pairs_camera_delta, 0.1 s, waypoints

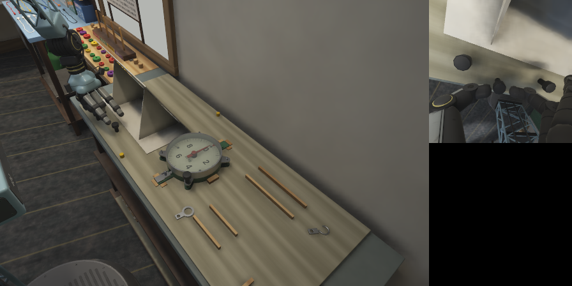R -472 -121 1096, 12 78 62, 81 29 -52, 33, tips 0 -29 158, 30 124 157, 0 27 160, -30 125 157. Camera 722, 1 -72 -69

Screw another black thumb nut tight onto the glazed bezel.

position x=-1 y=+1 z=+0 rotation rx=+0.1 ry=-0.6 rz=-0.6 grip=-10 thumb thumb_x=+0 thumb_y=+6 thumb_z=+0 index index_x=+0 index_y=+0 index_z=+0 middle middle_x=+0 middle_y=-5 middle_z=+0 ring ring_x=+0 ring_y=-1 ring_z=+0
